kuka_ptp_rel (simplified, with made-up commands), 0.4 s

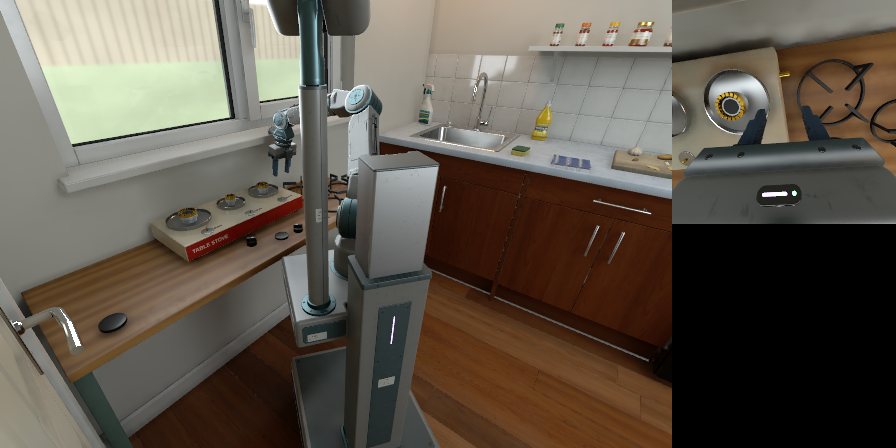R joints 26 44 64 90 -43 61 13, 617 159 141, 16 12 -98, 54 -84 -1, 52. Torso joints 429. Base. Camera -701 273 605, 85 -23 -48, -26 -97 0

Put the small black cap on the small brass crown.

PTP_REL {A1 3.22, A2 5.99, A3 -4.48, A4 -9.79, A5 -1.51, A6 0.67, A7 -3.53}
